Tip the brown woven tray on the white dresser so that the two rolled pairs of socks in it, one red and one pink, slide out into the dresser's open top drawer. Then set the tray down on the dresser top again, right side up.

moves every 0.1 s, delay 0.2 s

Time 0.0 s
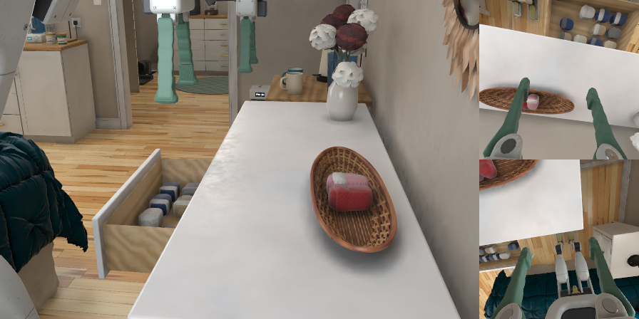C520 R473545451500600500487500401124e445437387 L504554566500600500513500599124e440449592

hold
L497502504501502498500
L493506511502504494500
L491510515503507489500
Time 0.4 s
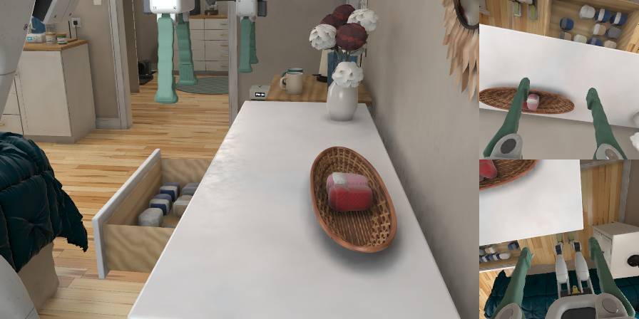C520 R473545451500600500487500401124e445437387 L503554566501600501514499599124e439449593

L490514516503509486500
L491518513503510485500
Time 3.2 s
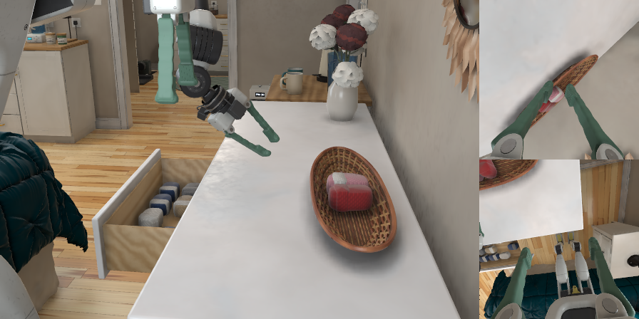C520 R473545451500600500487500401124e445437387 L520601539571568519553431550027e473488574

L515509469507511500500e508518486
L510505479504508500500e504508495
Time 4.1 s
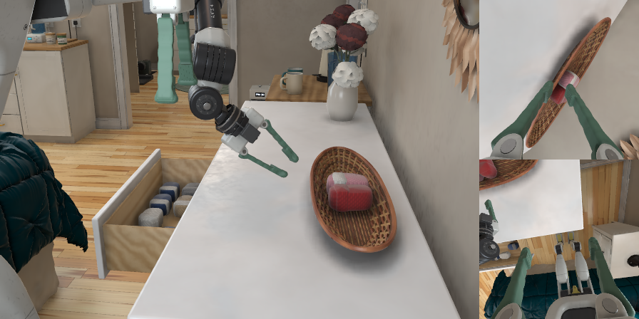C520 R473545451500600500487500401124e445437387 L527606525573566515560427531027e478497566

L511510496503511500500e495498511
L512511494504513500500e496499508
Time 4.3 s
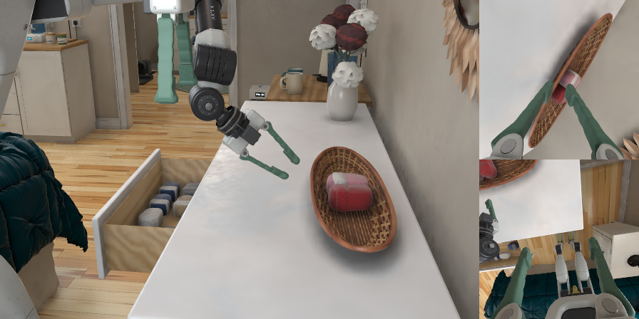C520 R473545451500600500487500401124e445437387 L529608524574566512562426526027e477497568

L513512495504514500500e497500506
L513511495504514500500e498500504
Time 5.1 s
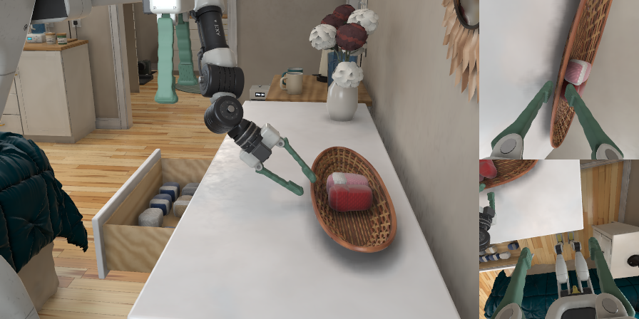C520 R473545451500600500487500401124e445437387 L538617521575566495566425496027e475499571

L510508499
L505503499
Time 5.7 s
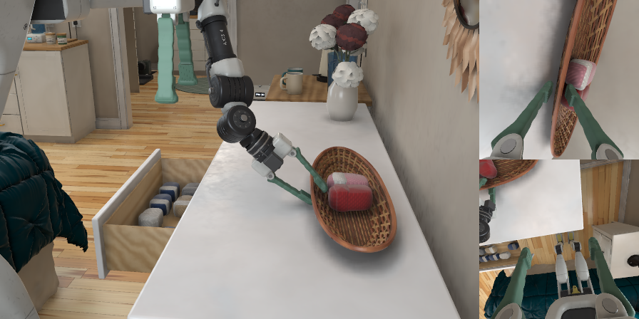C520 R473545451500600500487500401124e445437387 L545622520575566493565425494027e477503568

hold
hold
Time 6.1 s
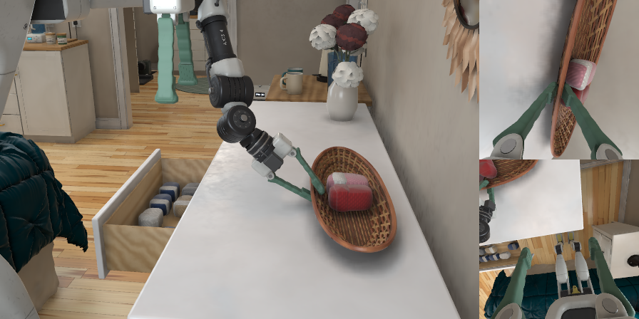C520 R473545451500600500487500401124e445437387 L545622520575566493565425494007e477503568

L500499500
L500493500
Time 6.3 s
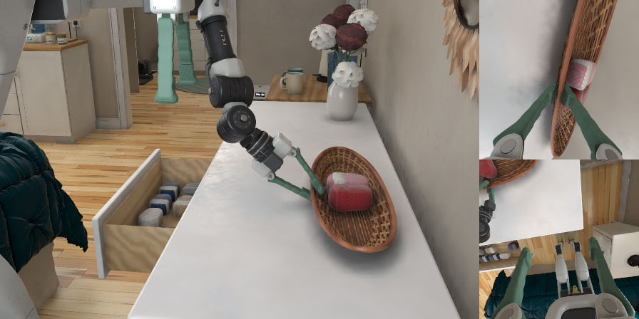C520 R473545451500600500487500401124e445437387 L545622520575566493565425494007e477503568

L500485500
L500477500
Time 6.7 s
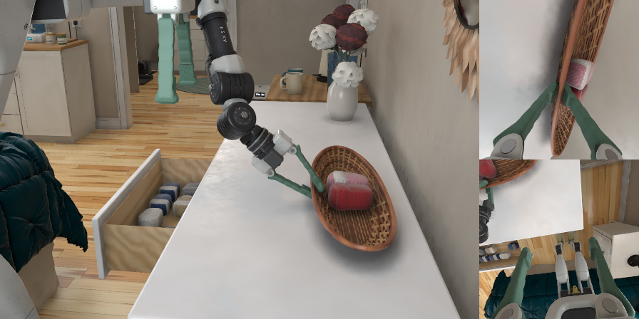C520 R473545451500600500487500401124e445437387 L545619520575566493566425494007e476501569

L500478500
L500488500
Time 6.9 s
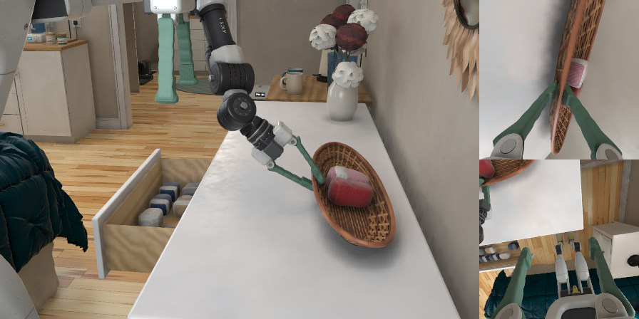C520 R473545451500600500487500401124e445437387 L545612521574566493566425494007e474495572

hold
L500499499
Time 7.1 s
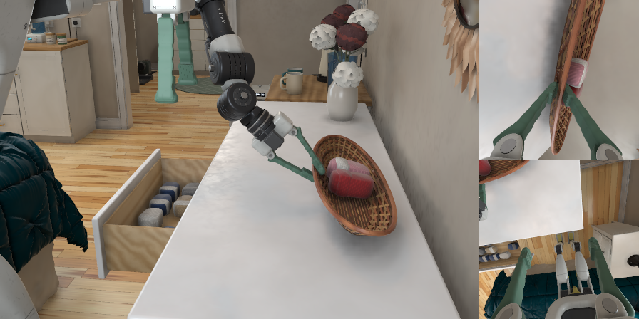C520 R473545451500600500487500401124e445437387 L544608521575566493566425494007e474493573

hold
hold
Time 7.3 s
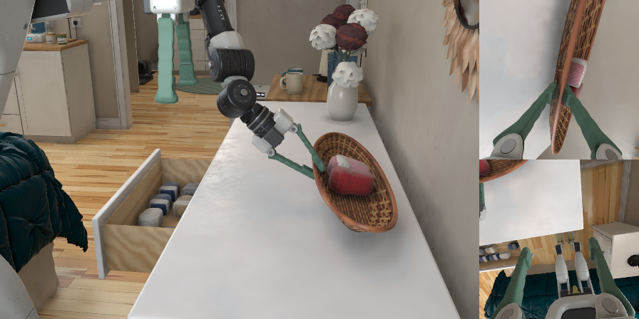C520 R473545451500600500487500401124e445437387 L545608521574566493566425494007e474493573

hold
L491496510499501498500
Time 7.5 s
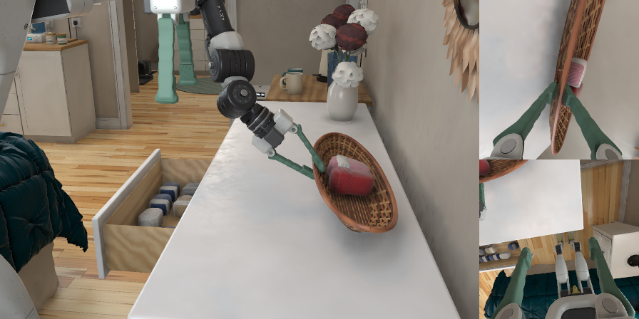C520 R473545451500600500487500401124e445437387 L545608520575566493566425494007e474493573

L480494521499502497500
L470493531500503497500
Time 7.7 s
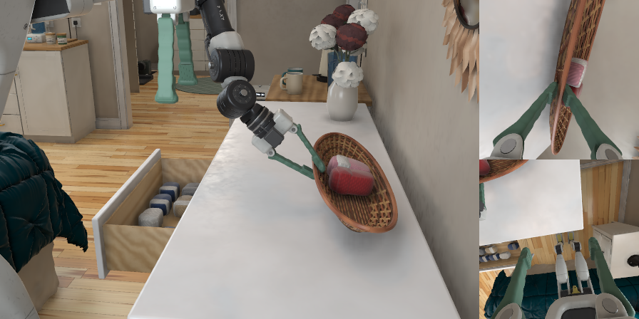C520 R473545451500600500487500401124e445437387 L544608521575566493566425494007e474493573

L464493536500503498500
L462494538500503499500
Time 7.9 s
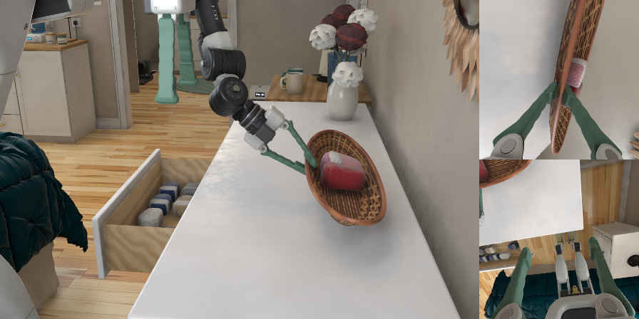C520 R473545451500600500487500401124e445437387 L537606528576565491564424492007e468491582

L461495537500502499500
L461495536500501500500
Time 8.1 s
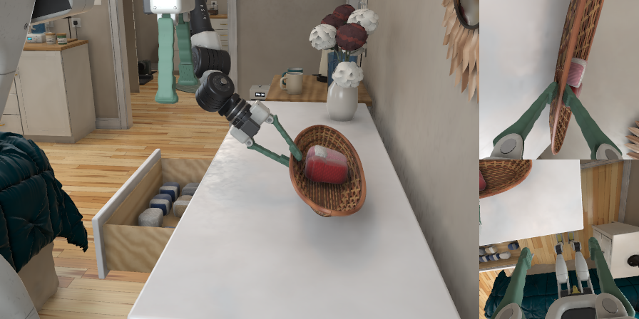C520 R473545451500600500487500401124e445437387 L528605537576564488564424490007e460490591

L461495535
L465496530500500501500
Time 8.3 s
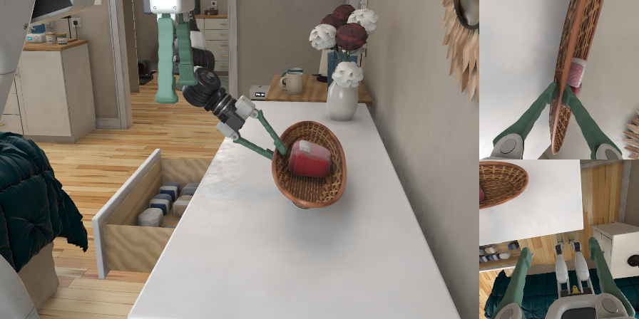C520 R473545451500600500487500401124e445437387 L522604543575565488564424489007e455490596

L468497525500500501500e457499527
L471497522500500501500e467493518
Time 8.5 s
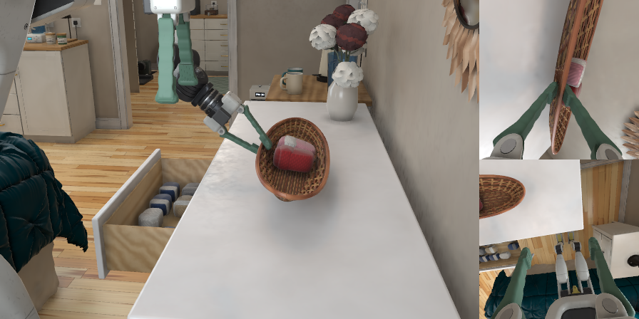C520 R473545451500600500487500401124e445437387 L513603550575565487565424489007e445491605

Re500500501 L473498521501500502500e477489510
L474497520501499502500e483484506
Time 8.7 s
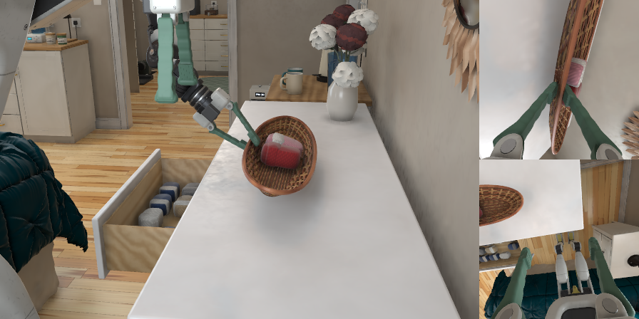C520 R473545451500600500487500401124e445437387 L504603556573567487566426489007e432490612

L471499521501499503500e487483503
L471497521501499502500e491482501
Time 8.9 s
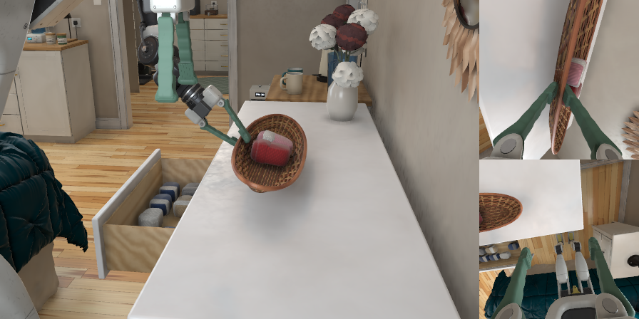C520 R473545451500600500487500401124e445436387 L500603560572568487567427488007e430488613

L468498523501499503500e498478497
L462498526501499505500
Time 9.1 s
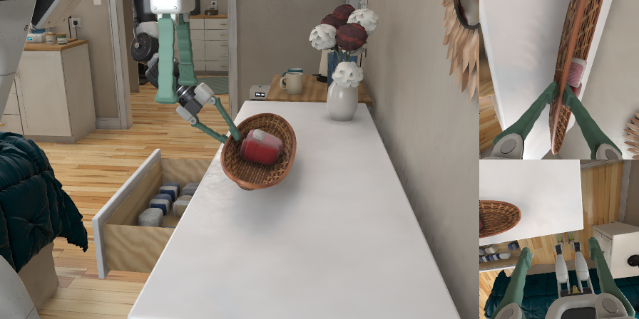C520 R473545451500600500487500401124e445437387 L492602565570570488569429488007e426481613

L457497529502499506500
L455495530502499506500
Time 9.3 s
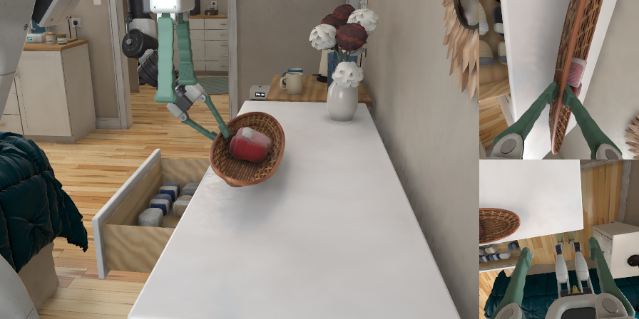C520 R473545451500600500487500401124e445437387 L486602569568572488571431488007e426479613

L454495529502499506500
L453496529502499507500e506481491
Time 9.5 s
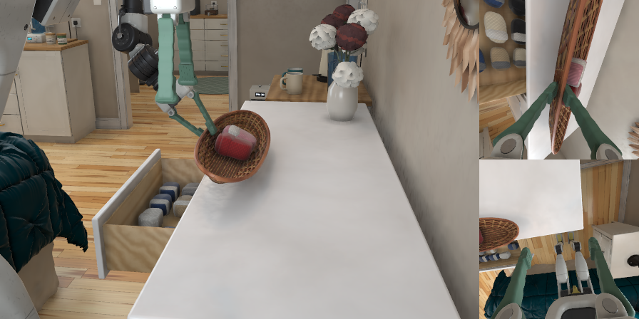C520 R473545451500600500487500401124e445437387 L476601576564576489575435488007e427473611

L453498529502499508500
L453500529502499509500
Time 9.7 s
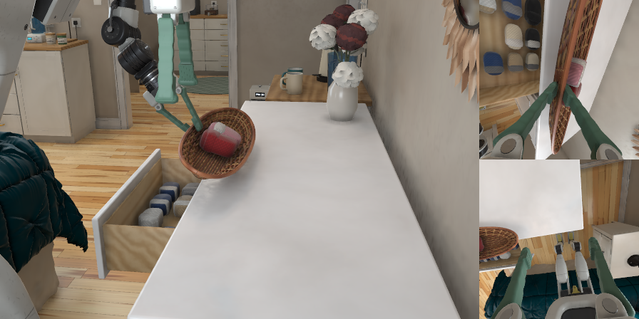C520 R473545451500600500487500401124e445437387 L463600583559580490579440488007e428466608

L454503528503498510500
L454509529503498511500
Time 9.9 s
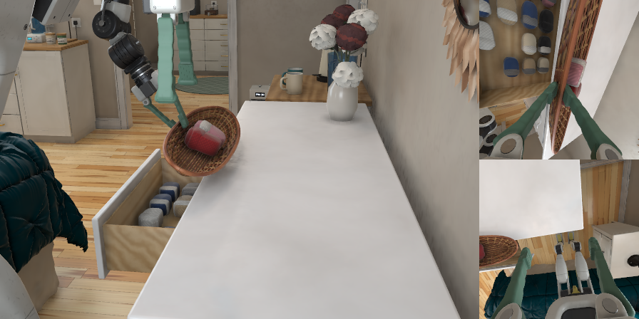C520 R473545451500600500487500401124e445437387 L455600588555583491582444488007e429464607

L456517529502498512500e509505499
L461527528502497514500e509513501
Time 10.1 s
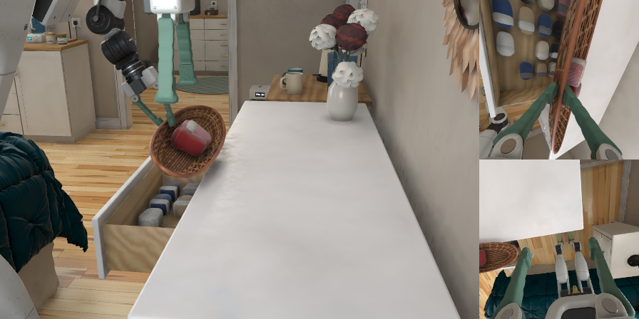C520 R473545451500600500487500401124e445437387 L443602596546588494588453488007e429463606

L469534526502496515500
L476538523502497515500
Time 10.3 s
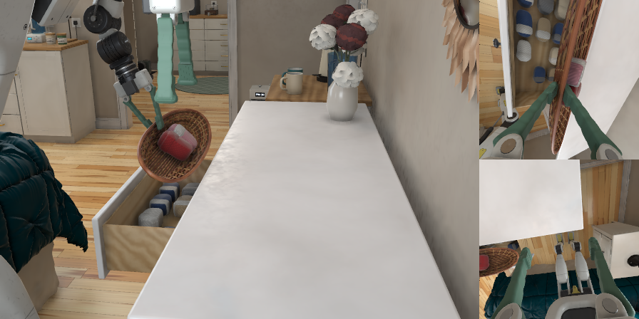C520 R473545451500600500487500401124e445437387 L435606600539592495591461489008e431464606

L481537519502498516500
L487529512502498515500
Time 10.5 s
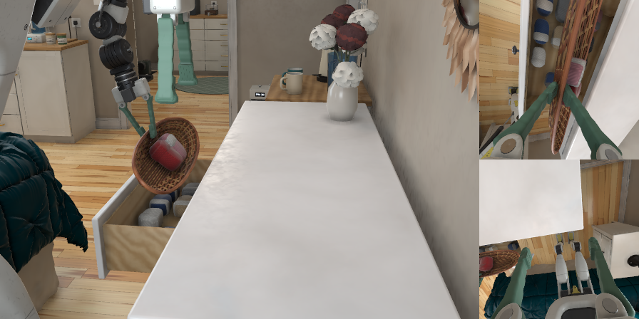C520 R473545451500600500487500401124e445437387 L428616607525597497596475492008e432470607

L493518507502499514500
L498509503502499513500e520503489
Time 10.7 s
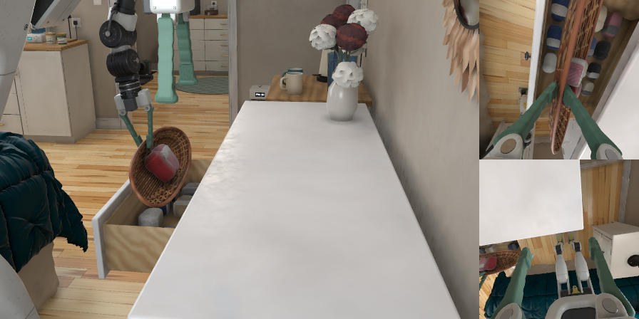C520 R473545451500600500487500401124e445437387 L425622610516599498598484493007e433472608

L503503502502500511500
L506499500501500511500
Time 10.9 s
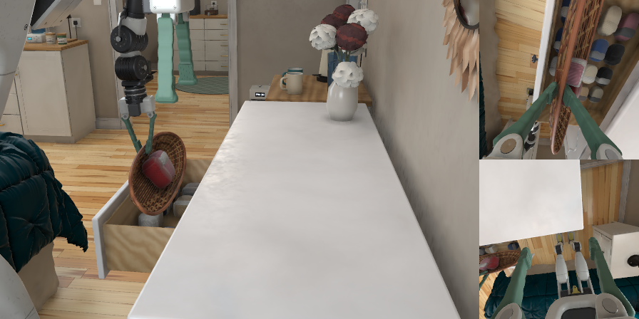C520 R473545451500600500487500401124e445437387 L424626611502600500600498494007e438474605

L508496499501500511500
L509495499501501511500
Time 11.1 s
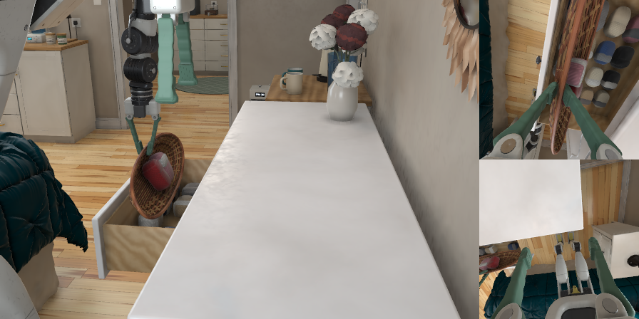C520 R473545451500600500487500401124e445437387 L425627611493600500600507494007e443474602

L511494499501501511500
L512494499501500510500
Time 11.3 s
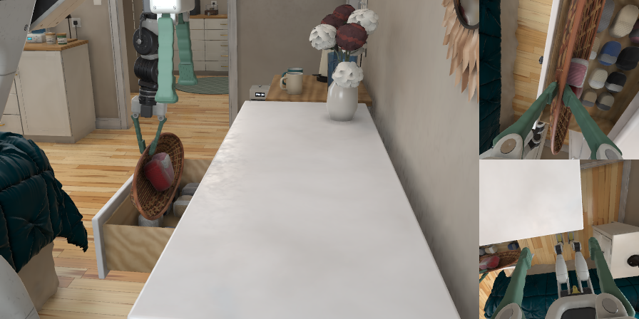C520 R473545451500600500487500401124e445437387 L427626611487599501599513494007e446474600

L513494499501500510500
L513494500501500511500
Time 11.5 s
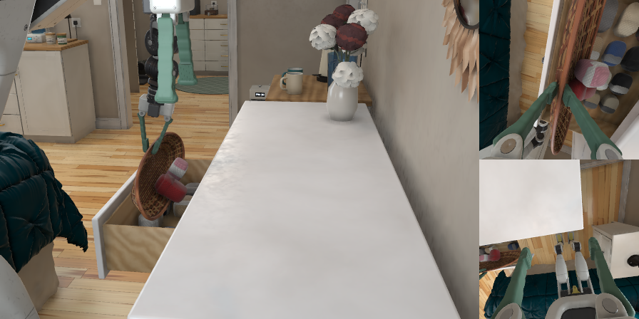C520 R473545451500600500487500401124e445437387 L430625611476597502597524494007e453474595

L512494500501501511500e518507484
L510495499501501509500e511505490
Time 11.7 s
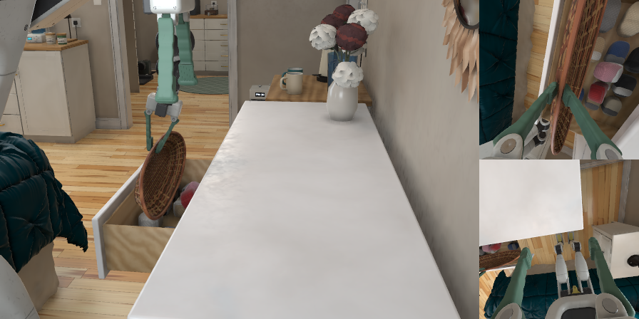C520 R473545451500600500487500401124e445437387 L433623611468595502594533494007e457475591

L508496499501500506500e506505496
hold
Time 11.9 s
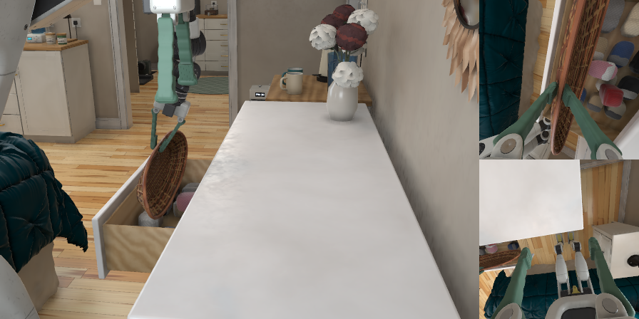C520 R473545451500600500487500401124e445437387 L434623611462592502592538494007e459475589

hold
L499499500500500500500
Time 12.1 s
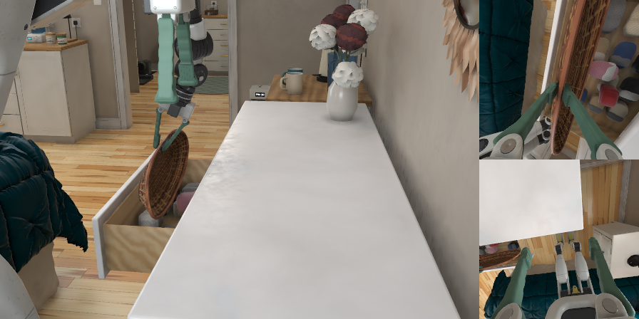C520 R473545451500600500487500401124e445437387 L436622610458591503591542494007e460477588

hold
hold
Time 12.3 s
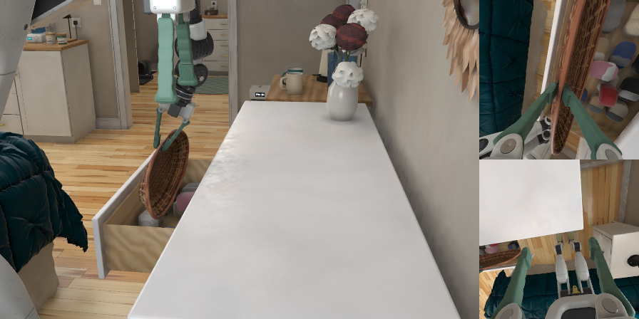C520 R473545451500600500487500401124e445437387 L436622610458591503591542494007e460477588

L499491501500501496500
L497481502499501491500
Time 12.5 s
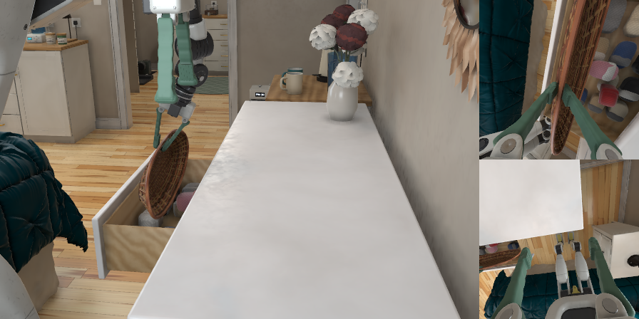C520 R473545451500600500487500401124e445437387 L436622610458591503591542494007e461477588

L497474501498501487500e476462508
L498471500498500485500e473460506
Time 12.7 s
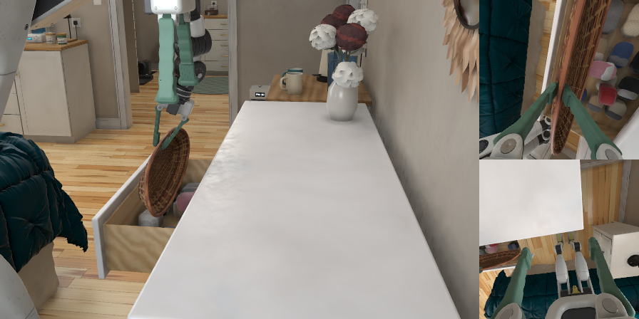C520 R473545451500600500487500401124e445437387 L435618611464593503593536493007e456470590

L503469500499500484500e469461506
L509470500498501483500e466463506
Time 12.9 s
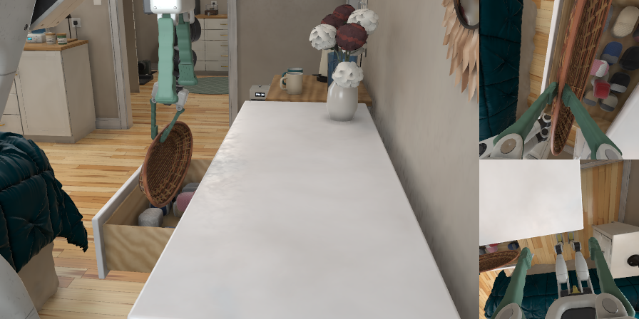C520 R473545451500600500487500401124e445437387 L435614611473596502596528492007e454466590

L515472499498501483500
L521474498498501483500
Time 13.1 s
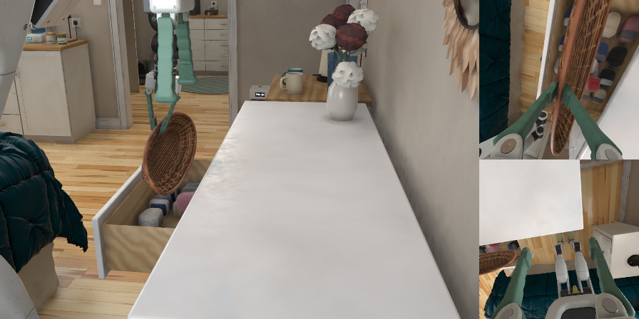C520 R473545451500600500487500401124e445437387 L437605611489599501599511491007e443453592

L527478498498501483500
L533482497498501483500
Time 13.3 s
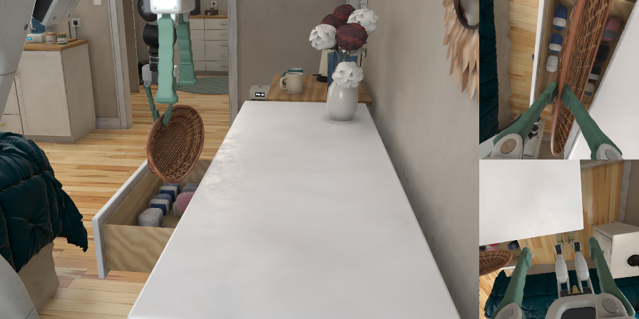C520 R473545451500600500487500401124e445437387 L441600611502600500600498490007e436447593

L539488496498501482500e480497510
L543494496498501482500e483506514
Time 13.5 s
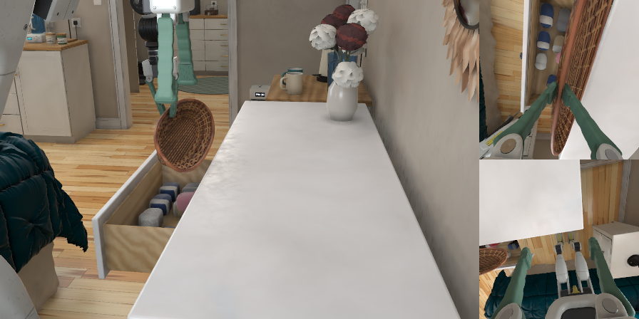C520 R473545451500600500487500401124e445437387 L448596610515599498598485490007e430444595

L546502496498501482500e485517519
L549508496498501482500
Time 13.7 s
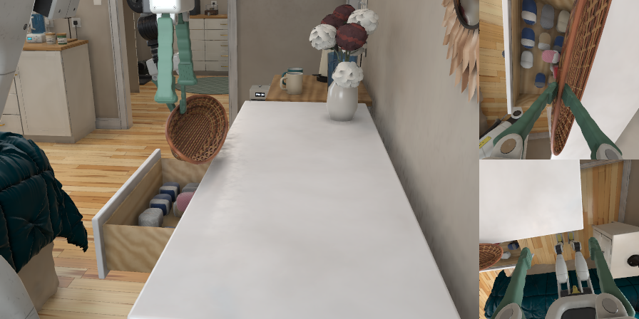C520 R473545451500600500487500401124e445437387 L455594609526597497596474489007e428444596

L550512495497501482500
L550515495497501482500
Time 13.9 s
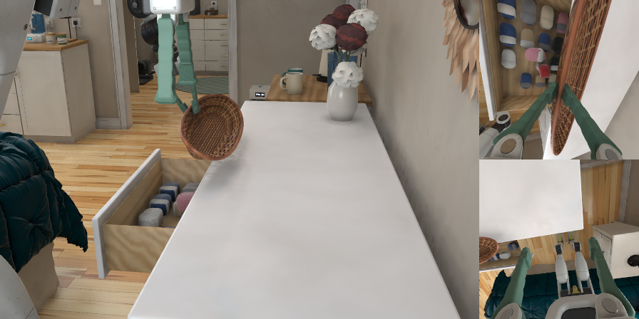C520 R473545451500600500487500401124e445437387 L468596608541591495590459489007e424451602

L549518495498500482500
L548518494498500482500
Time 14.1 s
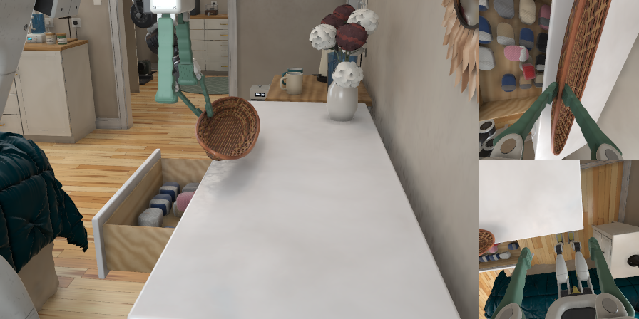C520 R473545451500600500487500401124e445437387 L477599608550587493586450489007e422455606

L545518493497500483500
L540518494498499485500
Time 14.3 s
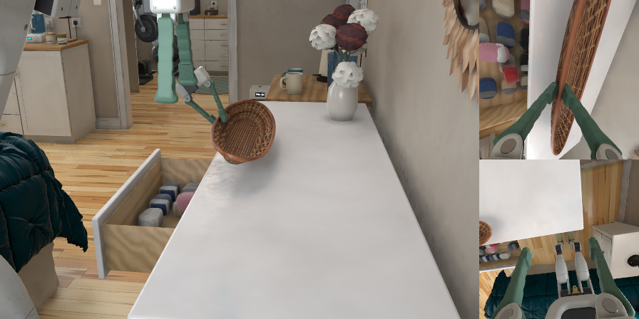C520 R473545451500600500487500401124e445437387 L487603607560579492579439490007e419465612

L530520495499499488500
L519523496499499491500
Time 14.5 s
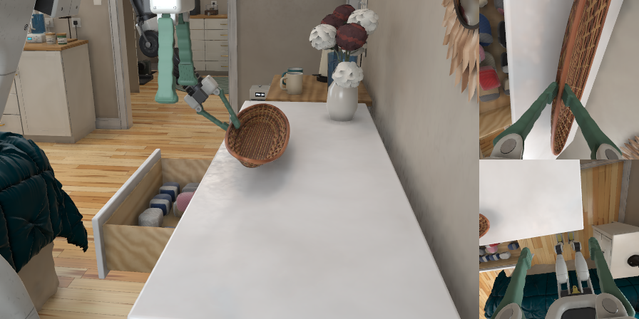C520 R473545451500600500487500401124e445437387 L499608605571570491569428491007e413484618

L509523498
L503521499
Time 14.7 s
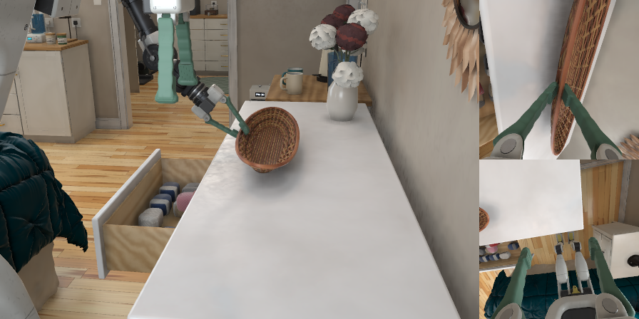C520 R473545451500600500487500401124e445437387 L504613605575565491565424491007e410496620

L500517499
L499513499
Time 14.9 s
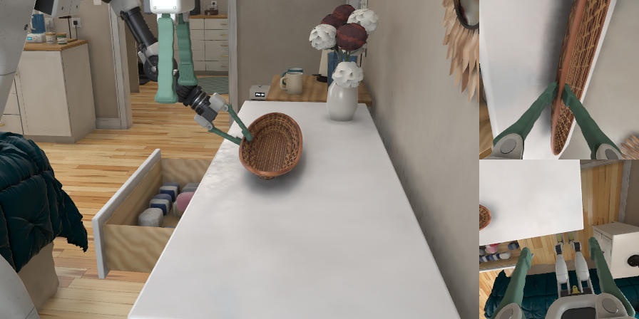C520 R473545451500600500487500401124e445437387 L505617605576564491564423492007e408500620

L499507500
hold
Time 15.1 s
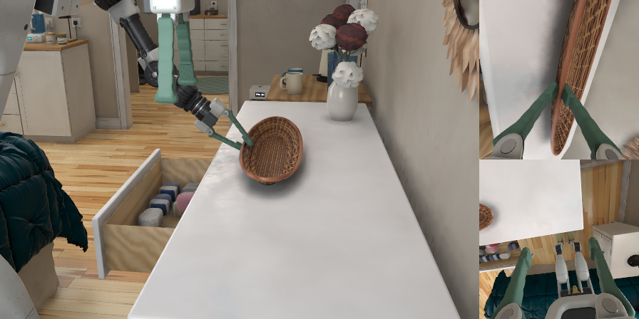C520 R473545451500600500487500401124e445437387 L505620604576564491563423492007e407505620

L500501500
hold
